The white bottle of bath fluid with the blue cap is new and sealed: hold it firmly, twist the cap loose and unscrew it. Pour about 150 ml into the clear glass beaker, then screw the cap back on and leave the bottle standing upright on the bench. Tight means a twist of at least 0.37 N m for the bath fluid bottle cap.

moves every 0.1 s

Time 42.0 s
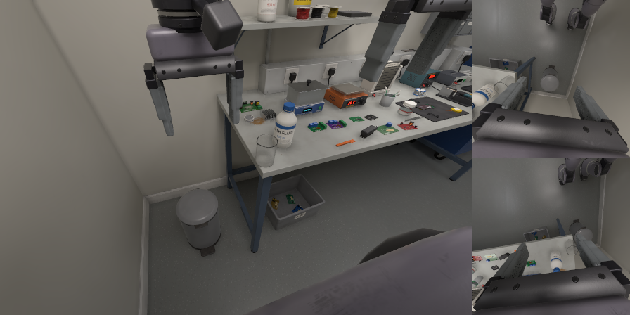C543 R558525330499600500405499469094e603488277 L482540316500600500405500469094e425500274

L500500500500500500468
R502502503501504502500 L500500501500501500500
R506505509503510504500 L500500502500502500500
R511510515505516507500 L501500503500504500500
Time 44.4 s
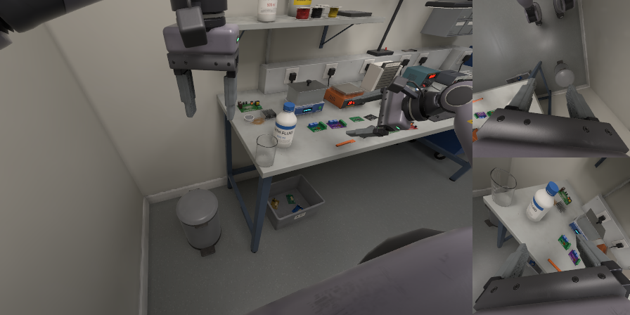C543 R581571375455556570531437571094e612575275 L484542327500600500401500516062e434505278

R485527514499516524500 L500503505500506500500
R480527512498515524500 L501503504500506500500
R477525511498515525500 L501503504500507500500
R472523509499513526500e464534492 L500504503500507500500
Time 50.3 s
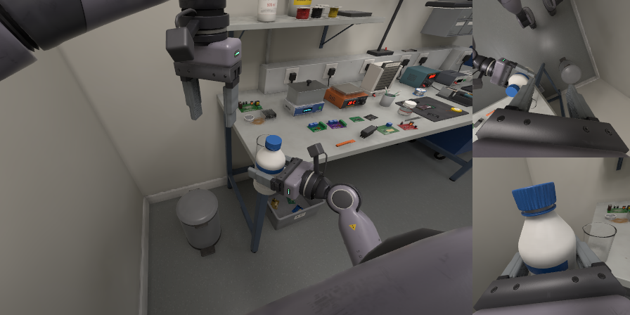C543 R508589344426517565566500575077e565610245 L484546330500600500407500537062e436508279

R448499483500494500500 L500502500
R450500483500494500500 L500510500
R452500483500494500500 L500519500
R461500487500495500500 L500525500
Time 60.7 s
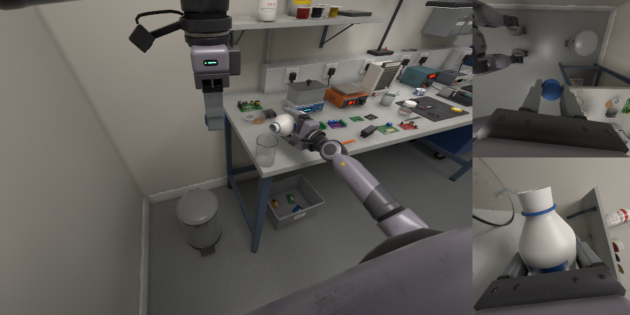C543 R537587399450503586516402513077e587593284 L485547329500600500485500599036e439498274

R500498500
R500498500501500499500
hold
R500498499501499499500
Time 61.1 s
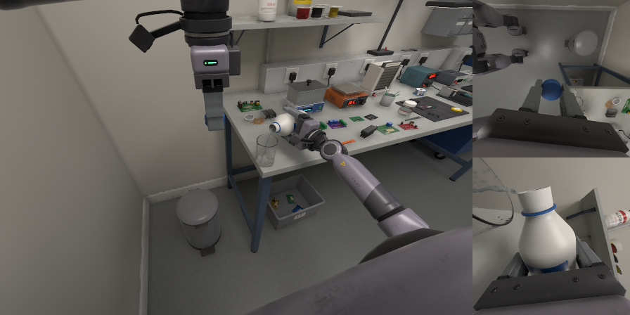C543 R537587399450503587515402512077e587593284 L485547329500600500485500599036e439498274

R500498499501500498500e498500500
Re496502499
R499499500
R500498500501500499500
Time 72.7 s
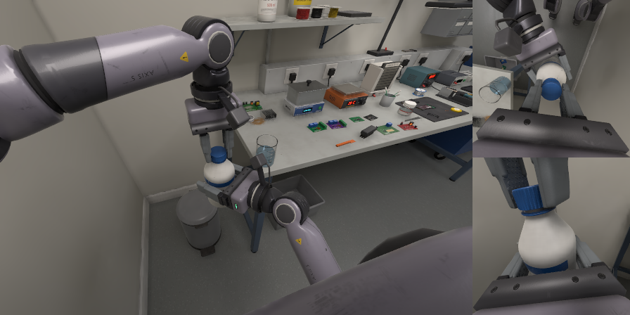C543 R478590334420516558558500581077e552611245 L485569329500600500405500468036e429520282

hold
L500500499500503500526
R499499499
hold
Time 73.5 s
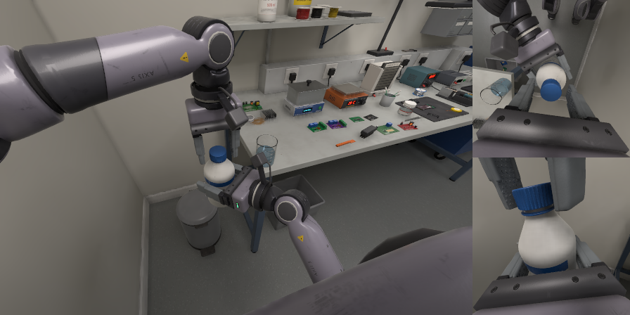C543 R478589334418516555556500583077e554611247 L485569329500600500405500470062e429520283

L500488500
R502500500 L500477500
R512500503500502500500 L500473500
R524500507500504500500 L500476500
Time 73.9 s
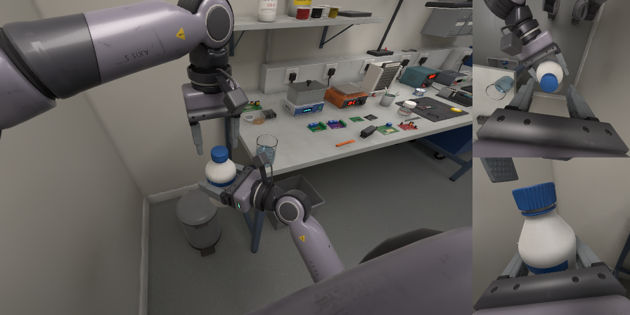C543 R480590335419516556557500582077e555611246 L485561329500600500405500470062e431516282

R537499512500505500500 L501486500
R545499515500506500500 L501496499
R549500516500506501500
R550500516500507501500
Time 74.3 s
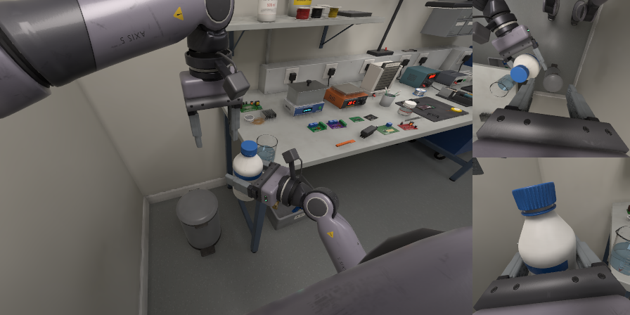C543 R498589341423516562563501577077e567610246 L485557328500600500405500470062e431514281

R550500516500507500500e523496497
R549499516500507500500e521495498
R548500518500507500500
R548500521501507500500
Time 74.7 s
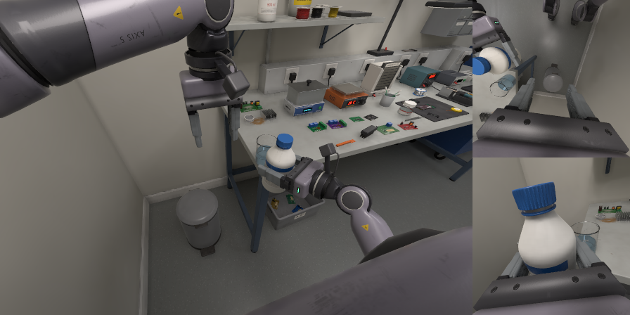C543 R520589348430516570571501570077e577607245 L485557328500600500405500470062e431514281

R546501526500507500500
R542501530500506500500
R537500536500506500500
R532499541500507500500
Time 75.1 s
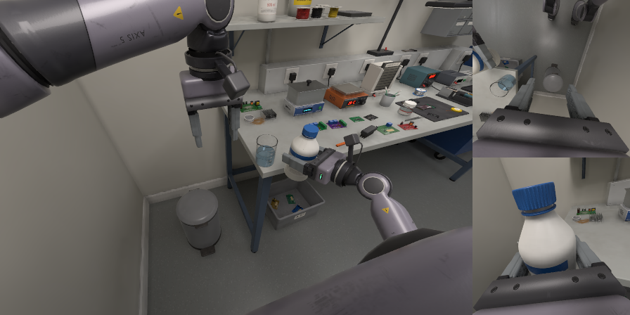C543 R539589361437515576577501564077e585605252 L485557328500600500405500470062e431514281

R522497545500507499500
R512496548500507499500e489498539
R502496549500507500500
R493497550500507500500
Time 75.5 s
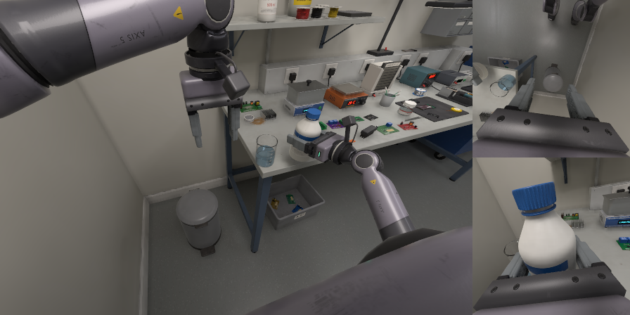C543 R546588382445515582583501555077e581603268 L485557328500600500405500470062e431514281

R487500549500506500500
R484504547500505500500
R483509543
R485513535
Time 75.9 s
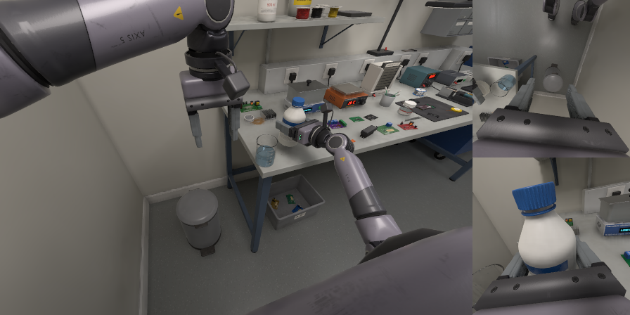C543 R541590403451514586587501549077e573599286 L485557328500600500405500470062e431514281

R490517522
R494519510
R496516503
R498509501
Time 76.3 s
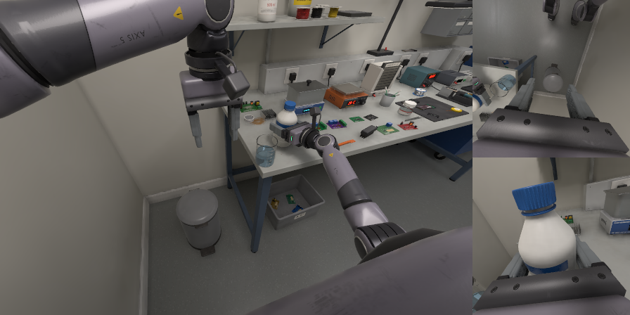C543 R538597410451515586587501549077e569596290 L485557328500600500405500470062e431514281

hold
R499501499
hold
hold
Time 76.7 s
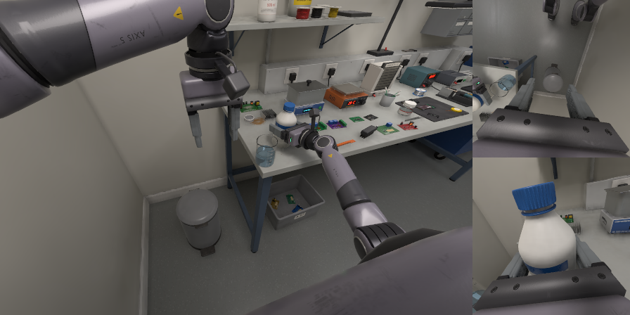C543 R538598410451515586587501549077e569597291 L485557328500600500405500470062e431514281

R500502500499500500518
R500502500
hold
hold
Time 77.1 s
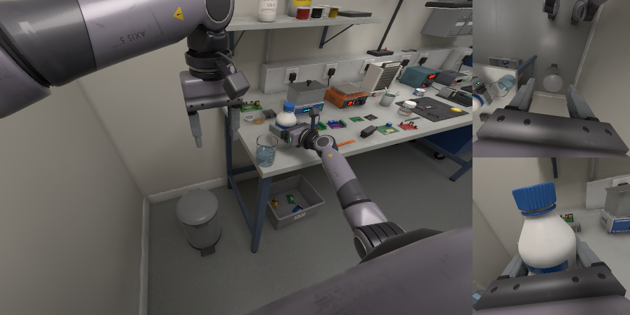C543 R538598410451515586587501549077e569596291 L485557329500600500405500470062e431514281

hold
hold
R501499498
R505498490e502506490
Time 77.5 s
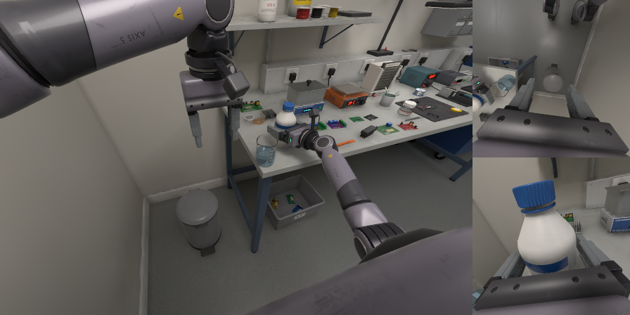C543 R538599409451515586587501549094e569597290 L485557328500600500405500470062e431514281

R511497480
R517496470
R522493463
R523490460
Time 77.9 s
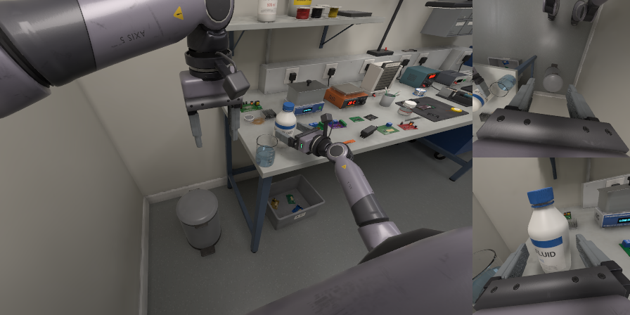C543 R545597397452516586587501549094e576601279 L485557328500600500405500470062e431514281

R522486462
R517487470e513504474
R512490479e507503482
R506495489e504501490
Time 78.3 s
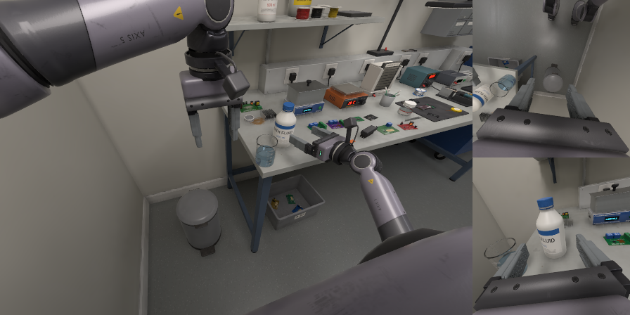C543 R553591383451516586587501549094e583603267 L485557329500600500405500470062e431514281

Re502500497
hold
hold
hold
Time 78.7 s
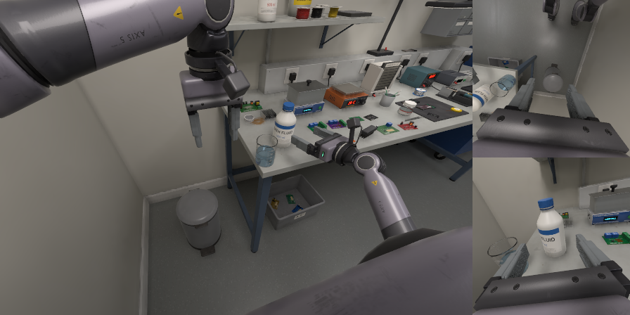C543 R553591382451515586587501549094e583603266 L485557328500600500405500470062e431514281

hold
hold
hold
hold
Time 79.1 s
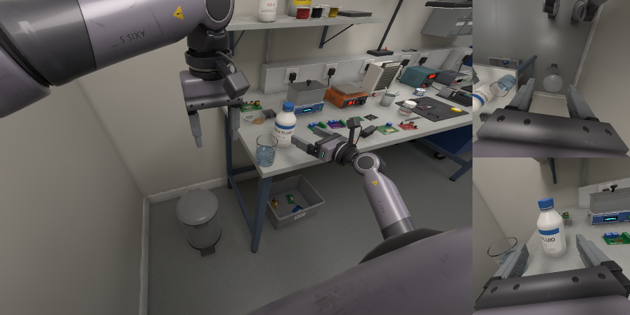C543 R553591382451515586587501549094e583603266 L485557328500600500405500470062e431514281

hold
hold
hold
hold
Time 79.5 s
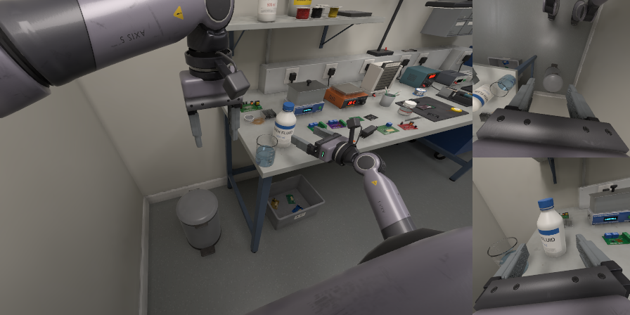C543 R553591382451515586587501549094e583603266 L485557328500600500405500470062e431514281

hold
hold
hold
hold
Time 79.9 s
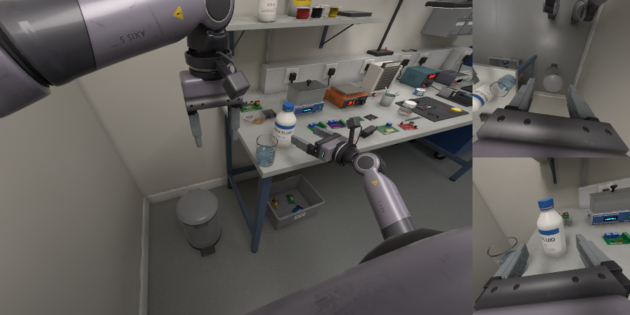C543 R553591382451515586587501549094e583603266 L485557328500600500405500470062e431514281

done
